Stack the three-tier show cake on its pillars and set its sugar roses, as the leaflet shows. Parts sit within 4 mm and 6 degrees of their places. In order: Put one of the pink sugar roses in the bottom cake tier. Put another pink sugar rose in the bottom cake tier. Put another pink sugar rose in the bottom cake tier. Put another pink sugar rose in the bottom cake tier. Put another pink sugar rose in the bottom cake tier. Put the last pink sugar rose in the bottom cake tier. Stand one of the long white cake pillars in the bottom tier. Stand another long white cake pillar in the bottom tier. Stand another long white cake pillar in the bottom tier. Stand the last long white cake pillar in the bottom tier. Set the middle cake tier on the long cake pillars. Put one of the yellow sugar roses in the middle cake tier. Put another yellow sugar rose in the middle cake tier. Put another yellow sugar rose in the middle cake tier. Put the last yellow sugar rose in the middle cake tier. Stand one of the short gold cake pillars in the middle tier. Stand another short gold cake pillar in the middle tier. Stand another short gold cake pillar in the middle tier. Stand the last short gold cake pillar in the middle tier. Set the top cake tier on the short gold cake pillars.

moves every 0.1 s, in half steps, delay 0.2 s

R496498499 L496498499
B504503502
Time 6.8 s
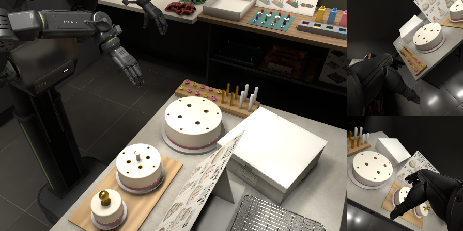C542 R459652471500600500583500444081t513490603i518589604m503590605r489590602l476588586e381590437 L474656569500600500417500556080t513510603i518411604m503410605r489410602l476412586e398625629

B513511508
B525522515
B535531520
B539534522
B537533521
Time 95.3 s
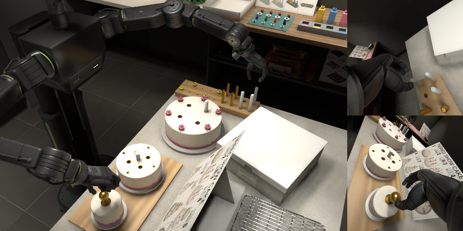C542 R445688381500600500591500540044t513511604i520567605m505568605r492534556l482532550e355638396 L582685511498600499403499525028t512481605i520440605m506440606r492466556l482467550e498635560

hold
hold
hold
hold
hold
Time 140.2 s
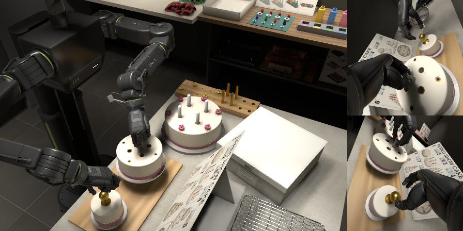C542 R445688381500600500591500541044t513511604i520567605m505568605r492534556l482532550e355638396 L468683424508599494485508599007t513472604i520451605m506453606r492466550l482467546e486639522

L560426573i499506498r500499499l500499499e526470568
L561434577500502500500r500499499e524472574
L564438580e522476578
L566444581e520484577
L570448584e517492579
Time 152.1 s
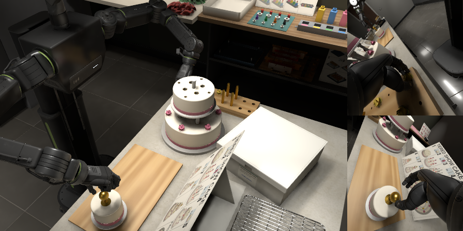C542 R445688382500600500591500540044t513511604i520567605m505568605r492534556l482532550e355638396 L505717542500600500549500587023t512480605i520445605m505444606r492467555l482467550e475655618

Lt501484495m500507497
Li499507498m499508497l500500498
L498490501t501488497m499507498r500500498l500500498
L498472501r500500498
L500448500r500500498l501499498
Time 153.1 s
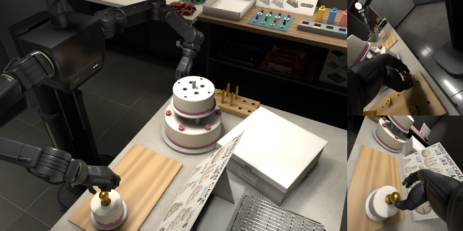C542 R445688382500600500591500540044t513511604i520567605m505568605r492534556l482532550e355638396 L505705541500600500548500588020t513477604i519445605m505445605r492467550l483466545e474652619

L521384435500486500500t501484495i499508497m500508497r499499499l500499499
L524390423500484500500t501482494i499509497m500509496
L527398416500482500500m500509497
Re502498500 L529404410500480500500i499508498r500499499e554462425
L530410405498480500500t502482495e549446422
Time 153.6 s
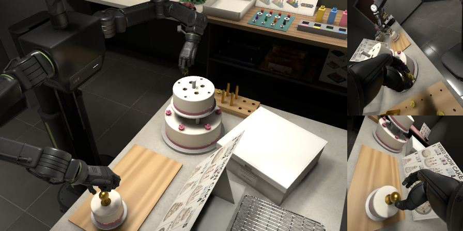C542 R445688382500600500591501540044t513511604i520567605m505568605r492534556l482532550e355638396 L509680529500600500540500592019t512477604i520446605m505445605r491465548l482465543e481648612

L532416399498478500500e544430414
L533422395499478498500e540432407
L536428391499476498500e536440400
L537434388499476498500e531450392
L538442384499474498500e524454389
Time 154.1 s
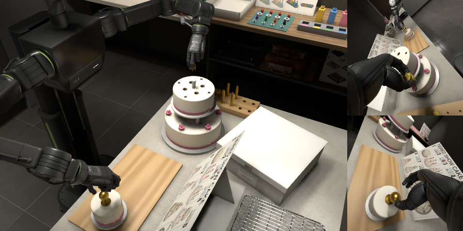C542 R445688382500600500591501540044t513511604i520567605m505568605r492534556l482532550e355638396 L516662508500600500526500597019t512477604i520445605m506444606r492464547l482465543e491637595

L539454380499474498500
L541466378499474498500
L540486384499476498500
L534512399499478498500
L525536426499482498500
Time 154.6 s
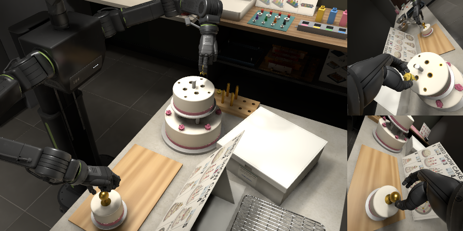C542 R445688381500600500591501540044t513511604i520567605m505568605r492534556l482532550e355638396 L524652485500600501510499599019t512477604i520445605m506444606r492464547l482465543e496628571

L514552460
L506548485
L502532500
Lt502488496i499506498m499507497
hold
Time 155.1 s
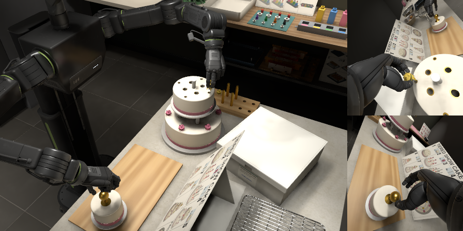C542 R445688381500600500591500540044t513511604i520567605m505568605r492534556l482532550e355638396 L529659470500600501499499600019t512477604i520445605m506444606r492464547l482465543e496629557

hold
Lt502487497m500506498
hold
hold
L499500506
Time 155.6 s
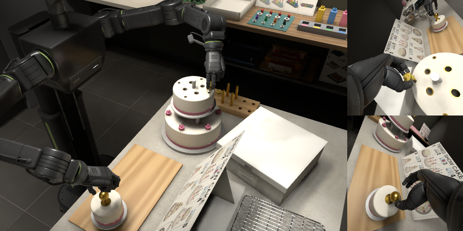C542 R445688381500600500591500540044t513511604i520567605m505568605r492534556l482532550e355638396 L529660470501600500499500600020t513477604i520445605m505445605r492464547l482465543e497630558

L499500506
hold
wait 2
Lt500487496
hold
hold
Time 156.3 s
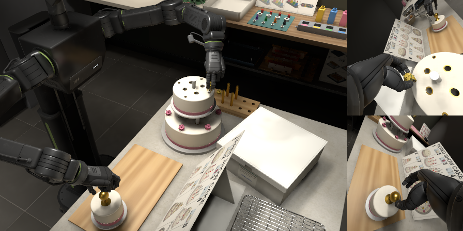C542 R445688381500600500591500540044t513511604i520567605m505568605r492534556l482532550e355638396 L529660470501600500499500600020t513477604i520445605m505445605r492464547l482465543e497630558

L499500506
L499504506
L499510506
L499512504
L499512504
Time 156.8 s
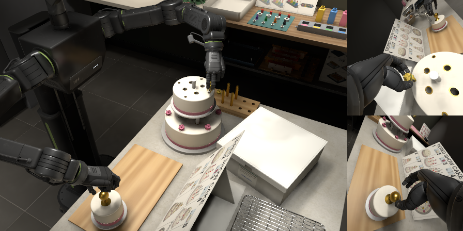C542 R445688381500600500591500540044t513511604i520567605m505568605r492534556l482532550e355638396 L529661470501600500499500600020t513477604i520445605m505445605r492464547l482465543e497630558

L497512503
L497512503
L497512503
L499512504e500500498
L499512504
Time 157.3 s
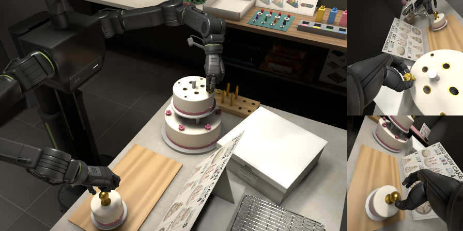C542 R445688381500600500591500540044t513511604i520567605m505568605r492534556l482532550e355638396 L529663471501600500499500600020t513477604i520445605m505445605r492464547l482465543e497632559

L499512504
L499512504
L499510504t500494499i500503499m500503499
Lt500501500i500501500m500501500
Li500499500m500499500
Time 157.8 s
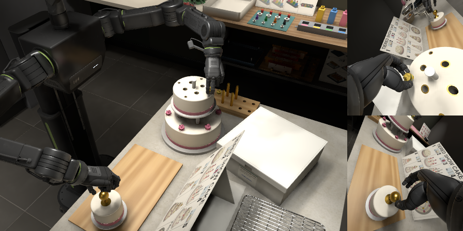C542 R445688381500600500591500540044t513511604i520567605m505568605r492534556l482532550e355638396 L529666471501600500499500600020t513477604i520445605m505445605r492464547l482465543e497632560

Lt500501500i500498500m500498500
Lt500501500i500497500m500497500
Lt500502500i500497500m500497500
Lt500504500i500496500m500496500
Lt500503500r500502502l500502502
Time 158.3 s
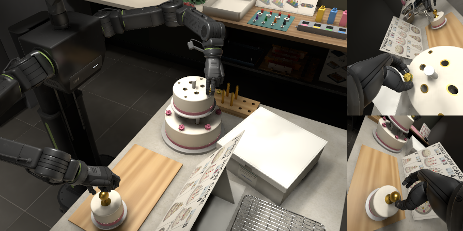C542 R445688381500600500591500540044t513511604i520567605m505568605r492534556l482532550e355638396 L529667471501600500499500600025t512480604i520442605m505442606r492464547l482465543e497633560

Lr500501505l500502504
Lr500501504l500501503
Ll500500502
Lr500500502l500500501
Ll500500501
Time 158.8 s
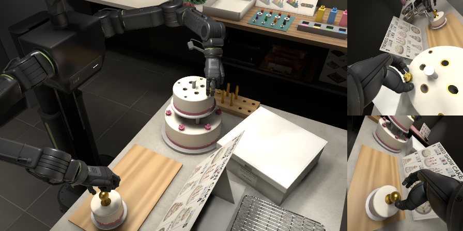C542 R445688381500600500591500540044t513511604i520567605m505568605r492534556l482532550e355638396 L529667471501600500499500600031t512483604i520439605m505438606r492466552l482467547e497633560

Ll500500501
Lr500500502l501500501
Ll501500501
Lr500500502l500500501
Ll500500501
L498496501l500500501
L498480501
L499460506l500500501
L497448522500502500500
L495450546500504500500
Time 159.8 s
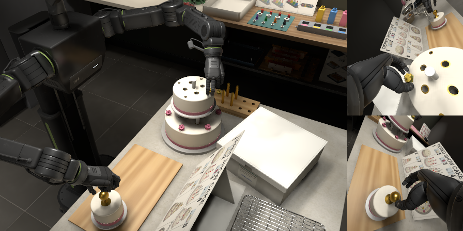C542 R445688381500600500591500540044t513511604i520567605m505568605r492534556l482532550e355638396 L529665470501600500499500600031t512483604i520439605m505438606r492466555l482467549e497632559

L490464580500508500500
L488482612500510500500l501500500e494502596
L487502633500512500500e490512611
L485516641500512502500e483520617
L485530641500514502500e477530614
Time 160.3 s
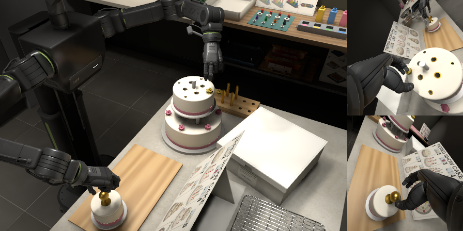C542 R445688381500600500591500541044t513511604i520567605m505568605r492534556l482532550e355638396 L527658484501600500503500600032t512483604i520439605m505438606r492466555l482467550e497630569

L484538638501514502500e470534610
L484546634501514502500e463534604
L485554632501512502500
L484562628501512502500
L485570626502512500500
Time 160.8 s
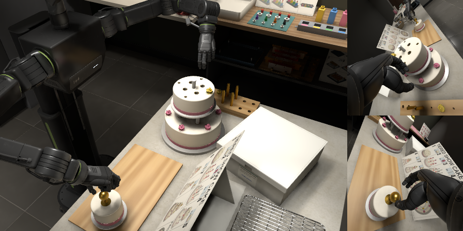C542 R445688381500600500591500541044t513511604i520567605m505568605r492534556l482532550e355638396 L525664512501600499512500599032t512483604i520439605m505438606r492466555l482467550e491636594

L486578618502512500500
L486586612501512502500
L487598600501510502500
L488608588500508500500
L491616568500506500500
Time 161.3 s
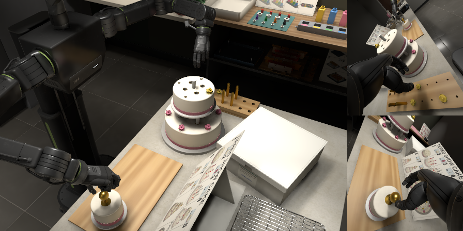C542 R445688382500600500591500541044t513511604i520567605m505568605r492534556l482532550e355638396 L522680537500600500521500598032t512483604i520439605m505438606r492466555l482467550e481643612

L494618550
L495604530502504500500
L496580516
L497548505
L497522503
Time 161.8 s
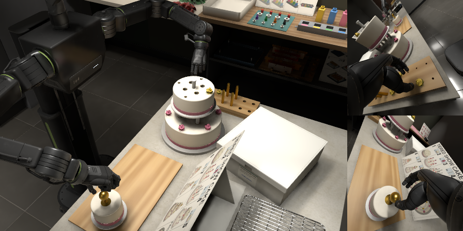C542 R445688382500600500591500540044t513511604i520567605m505568605r492534556l482532550e355638396 L521704549500600500524500597032t512483604i520439605m505438606r492466555l482467550e475648619

hold
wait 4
L498498500
L499498498
hold
L499498498
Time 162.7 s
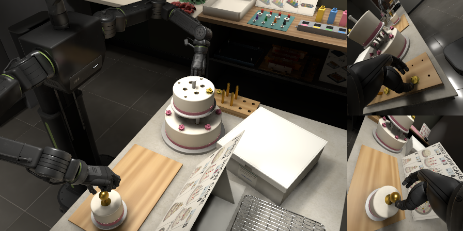C542 R445688382500600500591500540044t513511604i520567605m505568605r492534556l482532550e355638396 L521708549500600500525500597032t512483604i520439605m505438606r492466555l482467550e475650618

hold
hold
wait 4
L495510503
L495522503
L495534503e502500499
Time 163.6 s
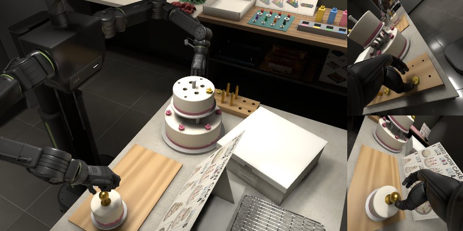C542 R445688382500600500591500540044t513511604i520567605m505568605r492534556l482532550e355638396 L521708549500600500525500597032t512483604i520439605m505438606r492466555l482467550e475650618

L497536503t500497500i500502500m500504499
L498536501t500495500i500505500m500506499
L498532501
L498522501t500496500i500505500m500505500
L498510501t500501500i500505500m500499500
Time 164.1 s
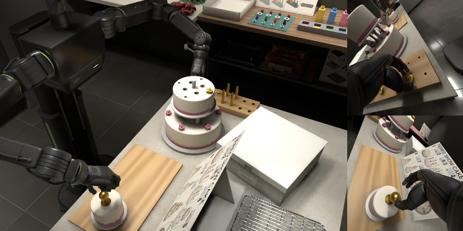C542 R445688382500600500591500540044t513511604i520567605m505568605r492534556l482532550e355638396 L521715549500600500525500597025t512480604i520442605m505443605r492466555l482467550e476650618

Lt501500500i500501500m500499500
Lt501493498i499502499m500502499
Lt501486496i499503498m500506498r500500497l500500498
Lt501491498i499502499m500504499
Lt500492498i500504499m500504499
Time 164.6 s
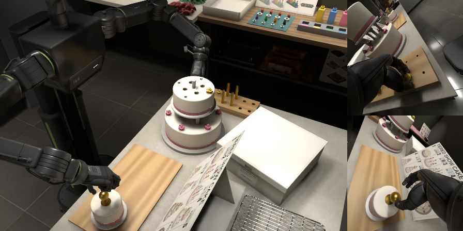C542 R445688382500600500591500540044t513511604i520567605m505568605r492534556l482532550e355638396 L521717549500600500525500597021t513478604i520445605m505444605r492466555l482467550e476651617

Lt501490498i499505499m500505499r500500498l501500498
L498488501t501489498i499506499m500506498r500500498
L498468501t501489497r500500498l501500498
L499444498t501488497i499507499m500507498r500500498l500500498
L498424493500498500500r500500498
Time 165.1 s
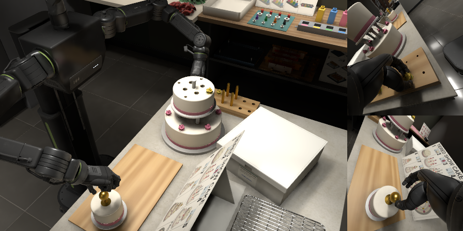C542 R445688382500600500591501541044t513511604i520567605m505568605r492534556l482532550e355638396 L521716549500600500525500597019t513477604i520445605m505444605r492466551l483467546e476651617

L495404480
L493390463500494500500r500499498l500499499
L490380442500492500500t501486496i499507498m500507497l500499499
L486380424500490500500t501484495i499508497m500508496l500499499
L483386411500488500500r500499499l500499499e535472461
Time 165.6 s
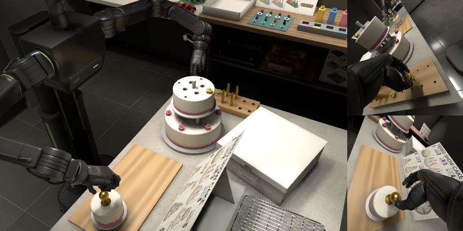C542 R445688382500600500591501540044t513511604i520567605m505568605r492534556l482532550e355638396 L520698545500600500523500597019t513477604i520445606m505444605r492466549l482466544e475648618

L483392403498488500500t501483495m499508497e541464451
L480398398498486500500e546462441
L480402394498486501500r499499499
L479408389498484501500
L480412385498484500500
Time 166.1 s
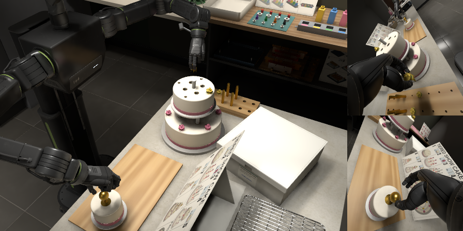C542 R445688382499600500591501540044t513511604i520567605m505568605r492534556l482532550e355638396 L517675526501600500514499599019t512476604i520445605m505445605r492465547l482465543e482642611

L481418382498484500500
L480422377498484500500e537446402
L478428375498484500500e533446395
L477436372499482498500e526446389
L476448368499482498500e519452383
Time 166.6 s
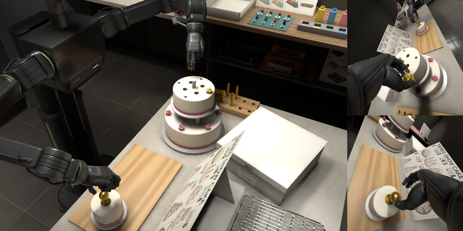C542 R445688381500600500591501540044t513511604i520567605m505568605r492534556l482532550e355638396 L513657500500600500502500600019t512476604i520445605m505445605r491464547l482465543e491633593

L477462364498482500500e511454377
L479490373498484500500e506470386
L480524392498486500500
L486550424499488498500
L492564459
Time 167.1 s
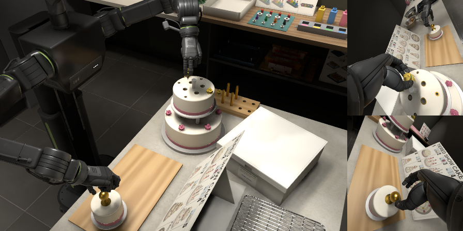C542 R445688381500600500591500540044t513511604i520567605m505568605r492534556l482532550e355638396 L508649472500600501490499599019t512476604i520445605m505445605r491464547l482465543e494623569

L498556485
L498536500
L499516504
hold
hold
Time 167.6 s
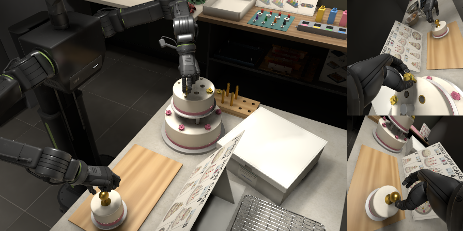C542 R445688381500600500591500541044t513511604i520567605m505568605r492534556l482532550e355638396 L507660464500600500486500599019t512476604i520445605m505445605r491464547l482465543e496625561

hold
hold
Lt500484495
L500498506
hold
L500498506
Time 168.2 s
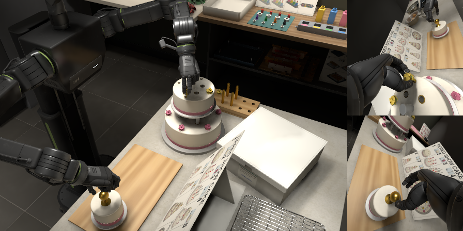C542 R445688381500600500591500540044t513511604i520567605m505568605r492534556l482532550e355638396 L507660464501600500486500599019t512476604i520445605m505445605r491464547l482465543e496626561

hold
L499500504
hold
hold
hold
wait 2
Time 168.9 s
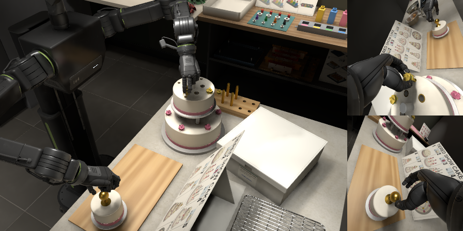C542 R445688381500600500591500540044t513511604i520567605m505568605r492534556l482532550e355638396 L507660465501600500486500599019t511476604i520445605m505445605r491464547l482465543e496626562

L497500503
L497504503
L495510503
L497512503
L497512503
L499512504
L499512504
L499514504t502484495
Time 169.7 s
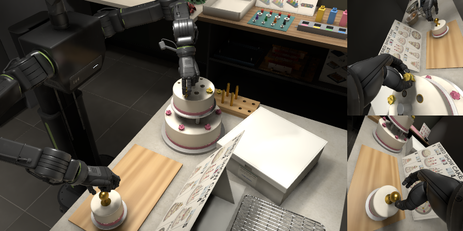C542 R445688381500600500591500540044t513511604i520567605m505568605r492534556l482532550e355638396 L507662465501600500486500599019t511476604i520445605m505445605r491464547l482465543e496627562

L499514504
L499512504
L499512504
L497512503
L497512503t501492498i500504499m500504498
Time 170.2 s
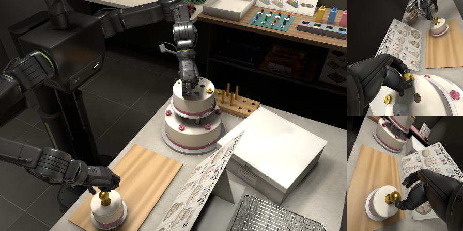C542 R445688381500600500591500540044t513511604i520567605m505568605r492534556l482532550e355638396 L507665465501600500486500599019t512476604i520445605m505445605r491464547l482465543e496628562

Lt499500500i500501500m500501500
Lt500501500i500499500m500499500
Lt500501500i500498500m500498500
Lt500501500i500497500m500497500
Lt500502500i500497500m500497500
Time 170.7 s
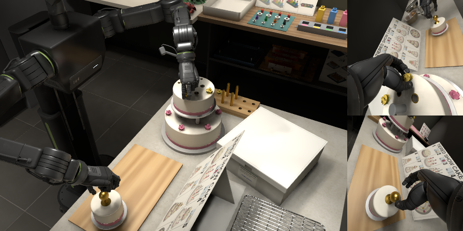C542 R445688381500600500591500540044t513511604i520567605m505568605r492534556l482532550e355638396 L507667465501600500486500599022t511479604i520444605m505443605r491464547l482465543e497629562

Lt500504500i500497500m500497500
Lt501504500i500497500r500500501l500501503
Lm500498500r500502505
Lm501499500r500501504l500501505
Li500499500r501502504
Lr500502503l501501503
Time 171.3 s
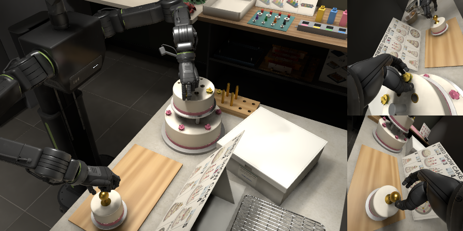C542 R445688381500600500591500541044t513511604i520567605m505568605r492534556l482532550e355638396 L507667465501600500486500599031t512483604i520439605m505439605r491465550l481466546e497629562

Lr500501503l501501502
hold
hold
L500478502r500500501
L501458504e495478497
L504436516500498500500
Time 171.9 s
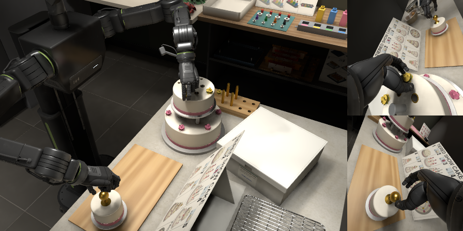C542 R445688381500600500591500540044t513511604i520567605m505568605r492534556l482532550e355638396 L507667465501600500486500599032t512483604i520439605m506439605r492467554l482467550e497629562

L509428531500496500500r500499501
L523434564500488500500
L536450594500484500500
L545476617500480502500e489500594
L549498626500478502500
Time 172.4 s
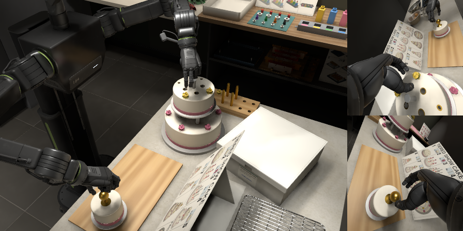C542 R445688381500600500591500540044t513511604i520567605m505568605r492534556l482532550e355638396 L509655471501600500482500598032t512483604i520439605m506439605r492466556l482467550e495624565

L549520626500476502500
L549536624500478500500
L546552619502478500500
L545564615502480500500e472538588
L541576607502480500500
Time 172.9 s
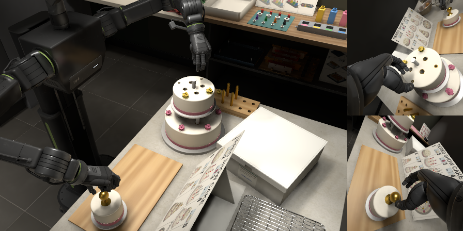C542 R445688381500600500591500541044t513511604i520567605m505568605r492534556l482532550e355638396 L520656496500600499467501594032t512483604i520439605m506439605r492466556l482467550e492627587

L538586601502482500500
L531598588500484500500
L529606580500486500500
L523616566500490500500
L519622554502490500500
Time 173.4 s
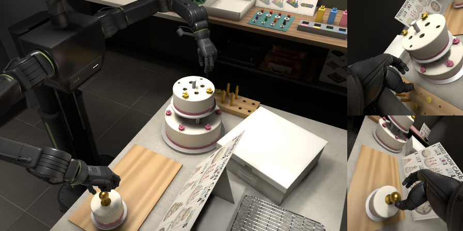C542 R445688382500600500591500540044t513511604i520567605m505568605r492534556l482532550e355638396 L529674517500600499454500589032t512483604i520439605m506439605r492466556l482467550e486636604

L513626538e490528514
L508622527
L502604515500498498500
L500580508
L497546503
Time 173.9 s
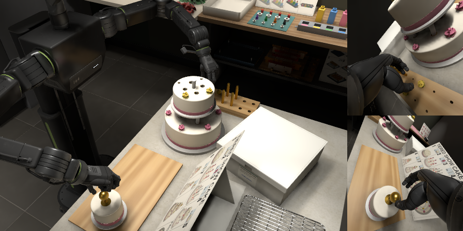C542 R445688382500600500591500540044t513511604i520567605m505568605r492534556l482532550e355638396 L532700526499600500449500586032t512483604i520439605m506439605r492466556l482467550e483644609

L498522501
hold
hold
hold
hold
